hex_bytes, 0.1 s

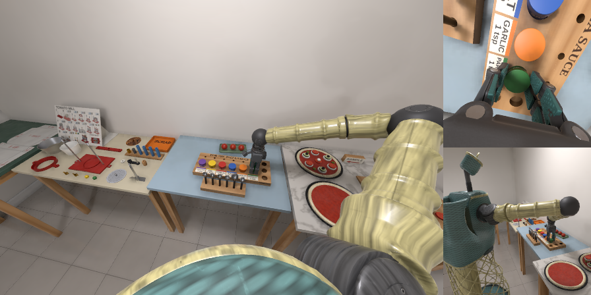R 193 677 586, 0 100 0, 18 0 98, 44. Base. Head -24 41. Camera 742, 0 66 75, 100 0 0

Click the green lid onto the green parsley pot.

803800813800800800731800800800800800
